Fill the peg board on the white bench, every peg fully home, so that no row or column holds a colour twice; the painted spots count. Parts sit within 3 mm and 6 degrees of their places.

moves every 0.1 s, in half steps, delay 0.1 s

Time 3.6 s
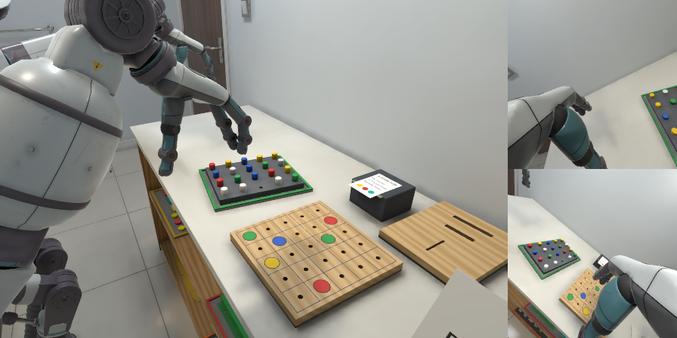C528 R476560375500600500578500563119t521486652i530630654m506630655e401588306 L446560527499600500423499437119t522514652i530370654m506370654e341528587

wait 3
R500502500e496498499 L500502500e498496500
Re492496500 Le498494500
Re490494500 Le498492500
R500500500e490492500 Le496492499
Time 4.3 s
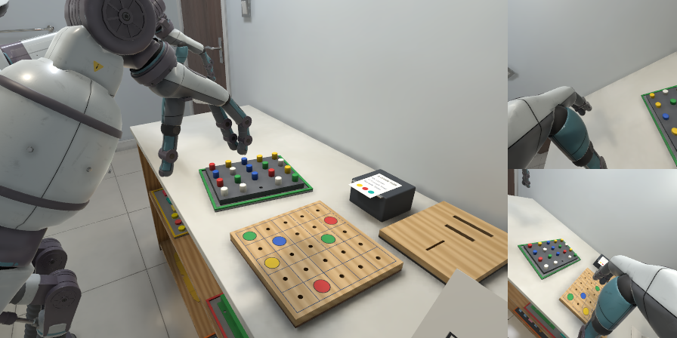C528 R476560375500600500578500563119t521486652i530630654m506630655e400587306 L446560527499600500423500437119t522514652i530370654m506370654e341527586

Re489492498 Le496490499
Re487492499 Le496488499
Re485490499 Le496486499
Re484488499 Le494482499
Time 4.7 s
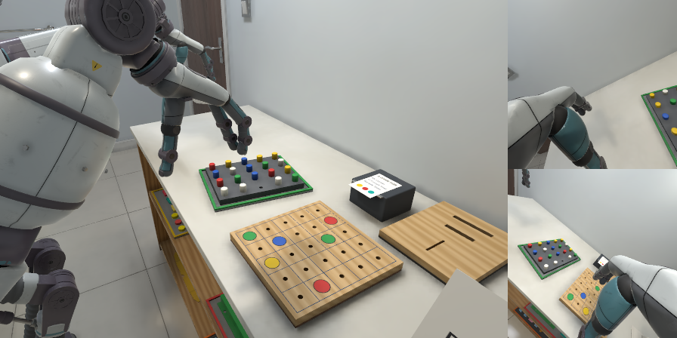C528 R476560375500600500578500563119t521486652i530630654m506630655e397586306 L446560527499600500423499437119t522514652i530370654m506370654e340524586

Re482488500 L500502500e494482499
Re480486500 Le494482499
Re480486500 Le494480499
Re480486502 Le494480499
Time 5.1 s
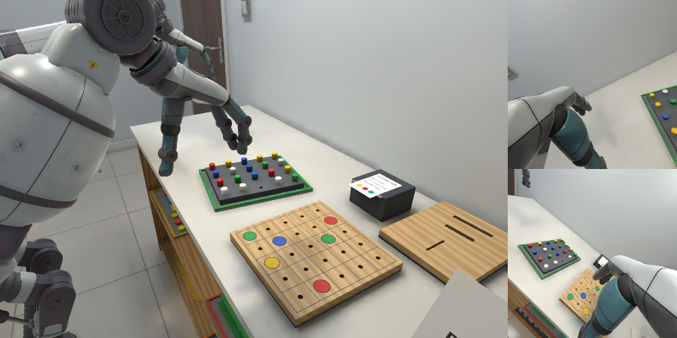C528 R476560375500600500578500563119t521486652i530630654m506630655e394583306 L446560527499600500423499437119t522514652i530370654m506370654e339520586

R500502500e478486502 Le494478499
Re476482503 Le493476497
R500502500e476480501 Le493476497
Re476482503 Le493476497
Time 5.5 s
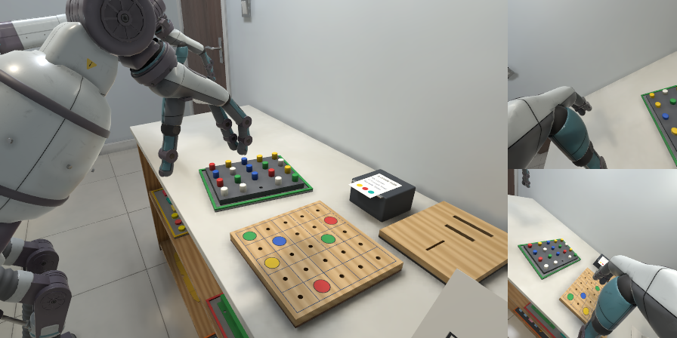C528 R476560375500600500578500563119t521486652i530630654m506630655e389579306 L446560527499600500423499437119t522514652i530370654m506370654e338516586

Re476482503 L500502500e493476497
Re478482504 Le493474495
Re478482504 Le493474495
R500500500e478480504 L500502500e493476495
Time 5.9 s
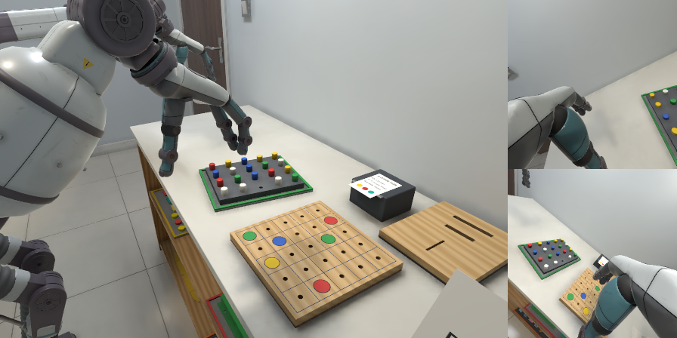C528 R476560375500600500578500563119t521486652i530630654m506630655e385575307 L446561527499600500423499437119t522514652i530370654m506370654e337510585

Re476480505 Le493474493
Re476478505 Le493472493
Re477478507 Le492470491
Re477478507 Le492468489
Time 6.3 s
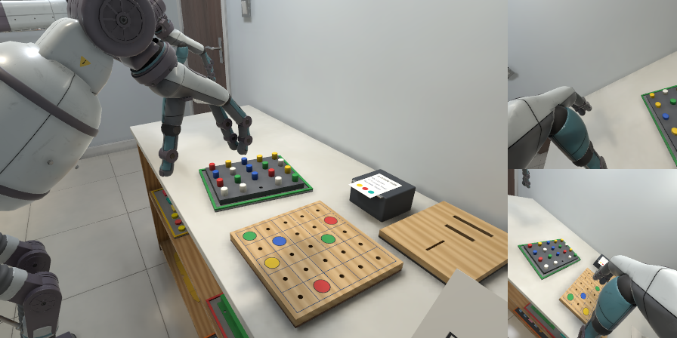C528 R476560375500600500578500563119t521486652i530630654m506630655e380571308 L446561527499600500423499437119t522514652i530370654m506370654e335505583

Re477478507 Le492466489
R500500500e479478506 Le491468488
Re479478506 Le491468486
Re479476508 L500498500e490466484
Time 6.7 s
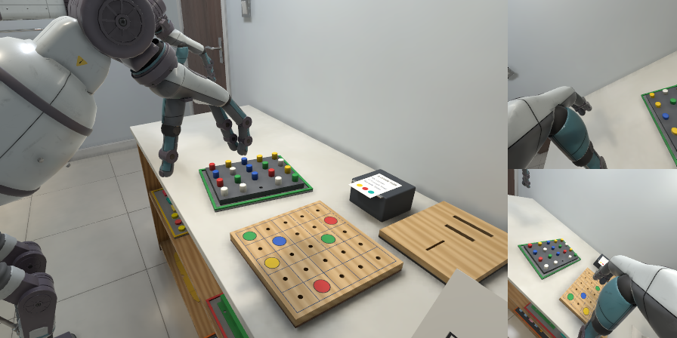C528 R476560375500600500578500563119t521486652i530630654m506630655e376566309 L446561527499600500423499437119t522514652i530370654m506370654e334498581

R500498500e479476508 Le490462482
Re479478508 Le490460480
Re483482508 L500500500e490466482
Re487486507 Le490474484
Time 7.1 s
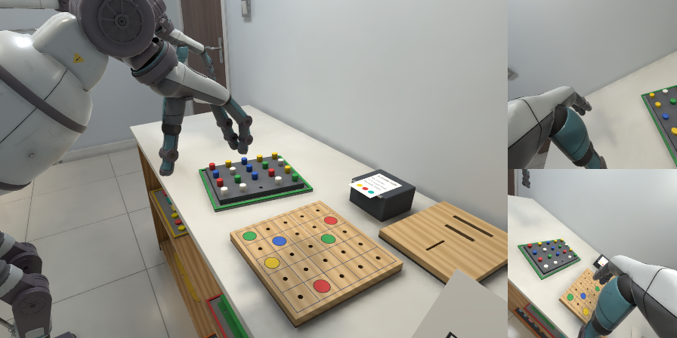C528 R476560375500600500578500563119t521486652i530630654m506630655e372562311 L446560527499600500423499437119t522514652i530370654m506370654e332490577

R500500500e491490504 L500500500e491482488
Re493490504 L500496500e494482489
R500496500 Le494484491
R500496500 L500494500
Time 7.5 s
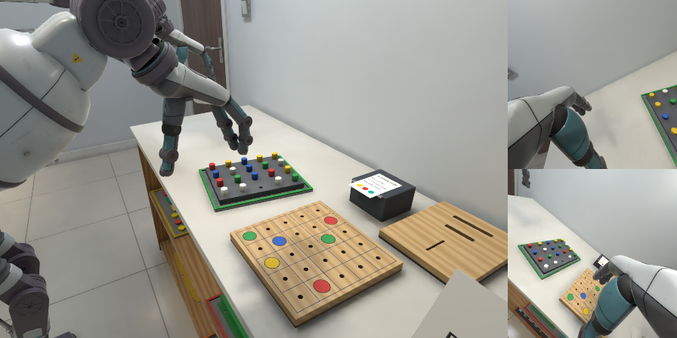C528 R476560375500600500578500563119t521486652i530630654m506630655e370560311 L446561527499600500423499437119t522514652i530370654m506370654e330487574

R500496500e496498503 Le497492495
Re498498502
hold
L500500500
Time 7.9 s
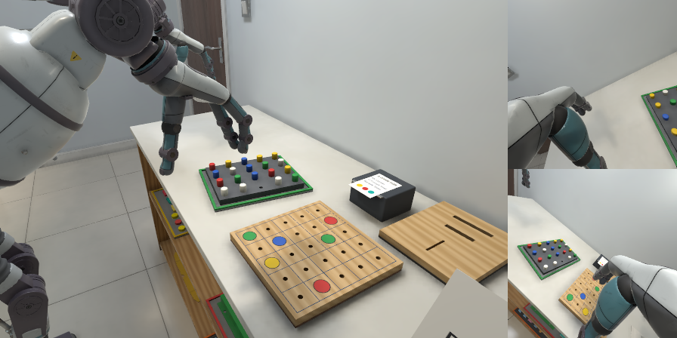C528 R476560375500600500578500563119t521486652i530630654m506630655e370559312 L446560527499600500423499437119t522514652i530370654m506370654e330486574

hold
hold
hold
hold
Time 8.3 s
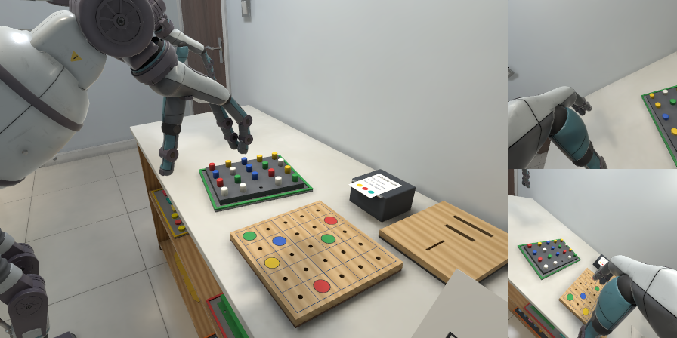C528 R476560375500600500578500563119t521486652i530629654m506630655e370559312 L446560527499600500423499437119t522514652i530370654m506370654e330486574

Ri501500500
Ri502500500m501500500
Ri503500500m502500500
Rm503500500
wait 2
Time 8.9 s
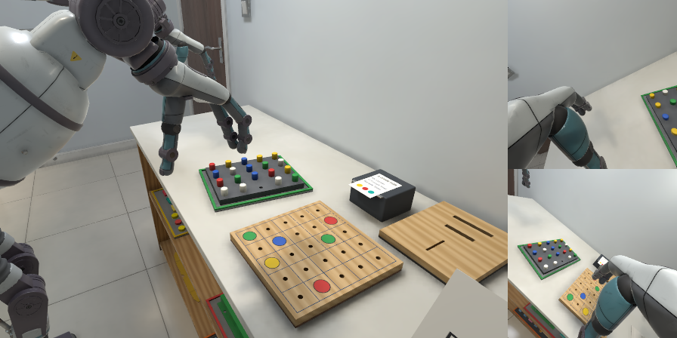C528 R476560375500600500578500563119t521486652i533629654m509630655e370559312 L446560527499600500423499437119t522514652i530370654m506370654e330486574

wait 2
R507504513500506500500t500502501i501495501m500498500 L503496504
R514508528500512500500t500505501i501492501m500494500 L504494509
R522512547500520500500t500508501i500490500m500491500 L508492517
R527516560500524500500t500510501i500490500m500490500 L511492522
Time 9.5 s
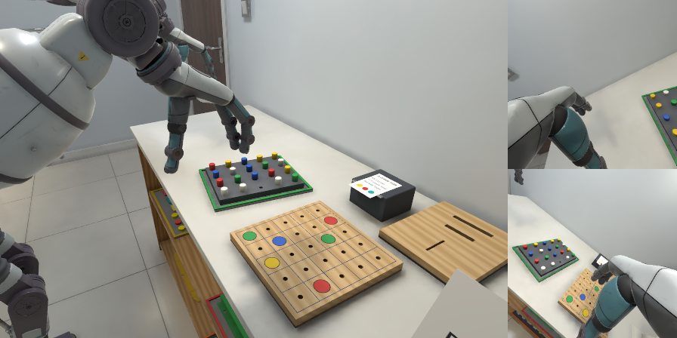C528 R478561380500600500582500557112t521490653i534620655m509624654e373560314 L446559528499600500423500437119t522514652i530370654m506370654e330485574

R535522572500526500500t500511501i500490500m500490500 L512490526
R541524581502528498500i500490500m500490500 L512490530
R546528593502528498500i500490500m500489500 L513488534
R547530601500528498500t500502498i500490500m500489500e562520571 L516486536
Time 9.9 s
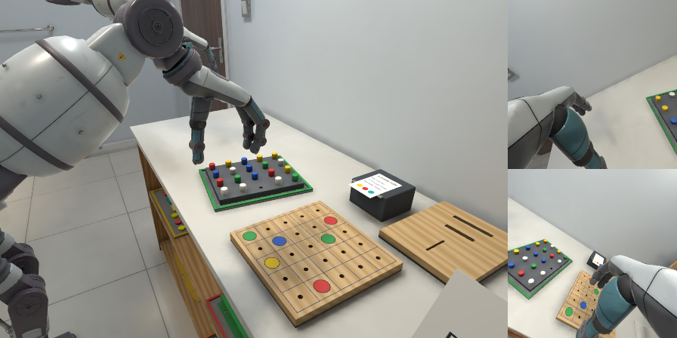C528 R486566396499600500592500540087t522502654i534607655m509611654e382562322 L449558534499600500423499437119t522514652i530370654m506370654e329485574

R550530604500528498500t500505499i500489500m500489500 L516486538e496488503
R550530604500528498500t500509500i500489500m500489500 L516488538e496488503
R550530604502528498500t500510500i500489500m500489500 L516488538e496490503
R550530604502528498500t500511500i500489500m500489500 L516486536
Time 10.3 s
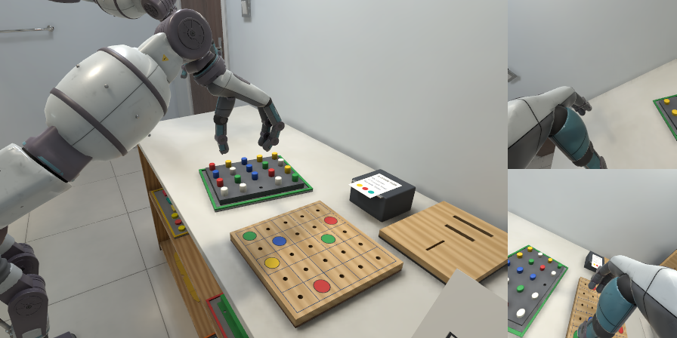C528 R496573416499600500598501522064t522510654i534593655m509597655e395566339 L452555542499600500423499437119t522514652i530370654m506370654e328483575

R550530604500528498500t500510500i500489500m500490500 L516484536
R550530604500528498500t500510500i500489500m500490500 L516484536
R550532604500528498500t500511500i500495500m500490500 L516486536
R550532604500526498500t500511500i500497500m500495500 L516486538
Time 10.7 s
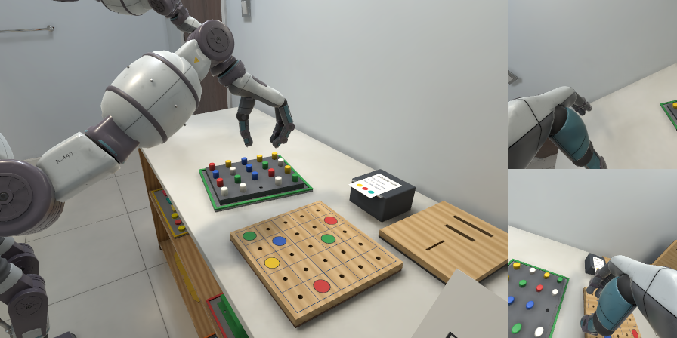C528 R506579437499600500600501502038t522523654i534580655m509583655e404569362 L455552549499600500423499437119t522514652i530370654m506370654e328482575

R550534604500528498500t500511500i500499500m500496500 L516486536
R548536602500528498500t500501500m500499500 L516486536e500490500
R547544601500528498500t500507498i499495499m500494498 L514488536e500490500
R546552595500528498500t500502500i500499500m500499500 L516484538e500492500
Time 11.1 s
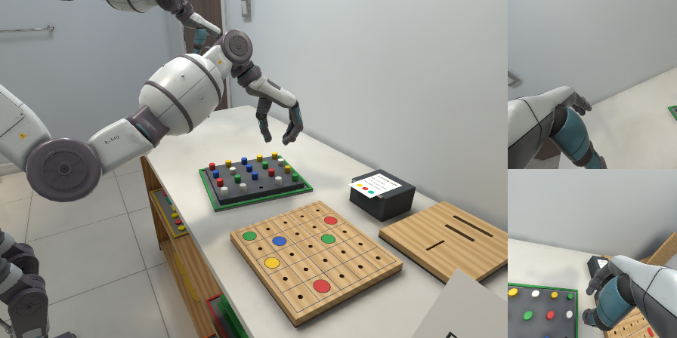C528 R516586457499600500598501483027t522531653i533579655m509579654e411569386 L459549556499600500423499437119t522514652i530370654m506370654e328481575

R540562584502528498500t500505500 L516486536e502496500
R530566567500526498500t500501500i500501500m500501500 L515488534e502496500
R521566545500522498500t501510498i500496499m500496499 L513488534e502496498
R512558528500516498500t500501500i500501500m500501500 L514486528e502496498
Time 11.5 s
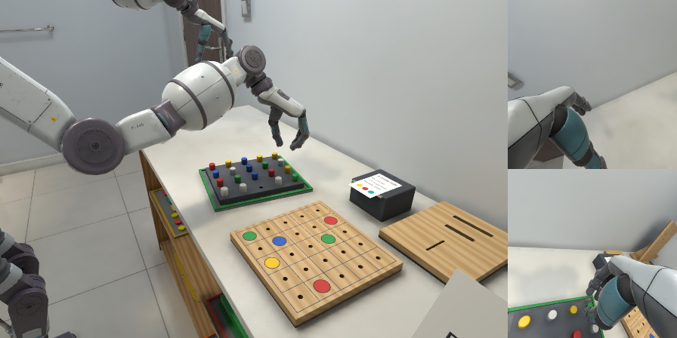C528 R522599471499600500594501465020t522537653i533577654m509578654e413566405 L462547564499600500423499437119t522514652i530370654m506370654e329480575

R504548511 L511488524e502496498
R500538502502504498500t499497501 L508494519
R500524500 L507494515
R500512502 L506494511
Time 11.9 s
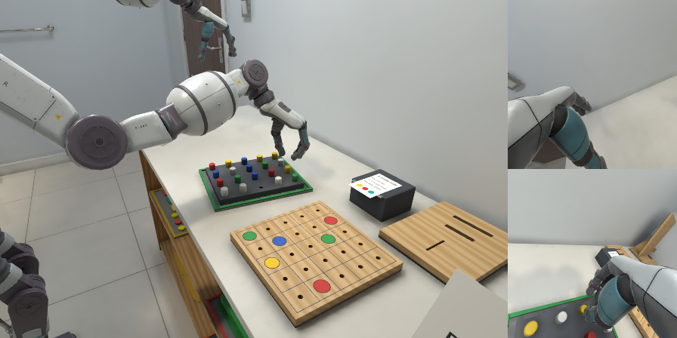C528 R523607473500600501592500461022t522537653i533579655m509579654e411567408 L464545568499600500423499437119t522514652i530370654m506370654e330479574

R500508500
hold
hold
hold
R495522497
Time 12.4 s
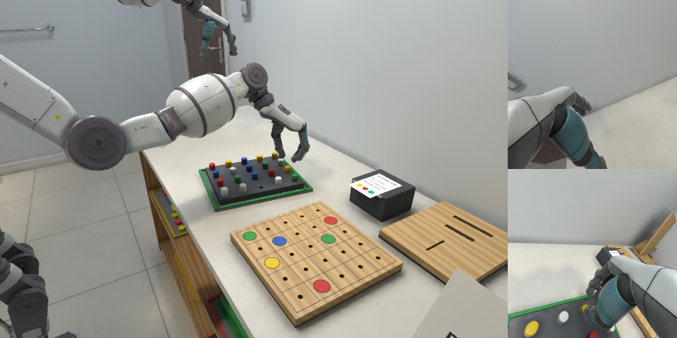C528 R523608473500600501592500461022t522537653i533579655m509580654e411567408 L464545569500600500423500437119t522514652i530370654m506370654e330479574

R493544493
R493552495 L500500500
R498536498
R500524500
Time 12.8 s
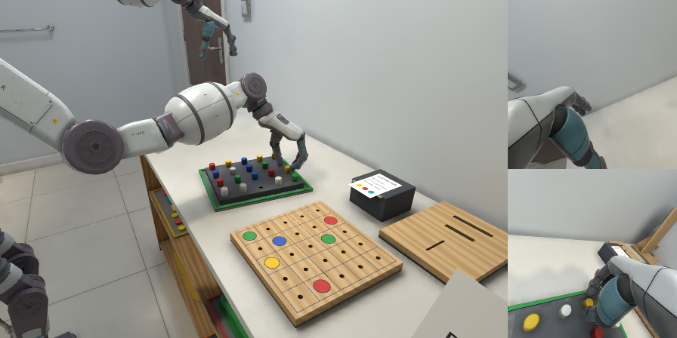C528 R522616472500600501592500461022t522537653i533579655m509580654e409569407 L464545569500600500423500437119t522514652i530370654m506370654e330479574

R500520500
R500514500
R500508500
hold
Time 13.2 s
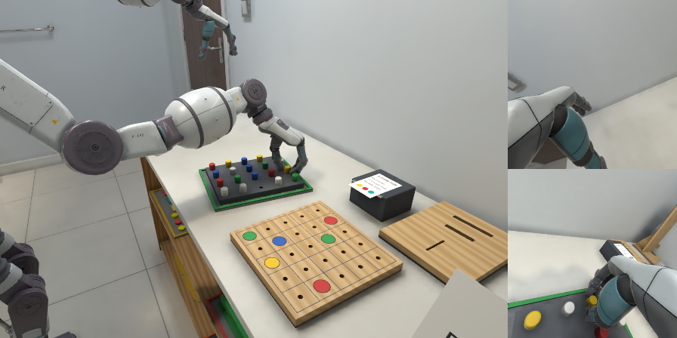C528 R522619472500600501592500461022t522537653i533579655m509580654e408570407 L464545569500600500423500437119t522514652i530370654m506370654e330479574

R500502500
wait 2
Rt500502500i500499500m500499500
Rt500505500i500495500m500496500
hold
Rt500505500i500495500m500495500
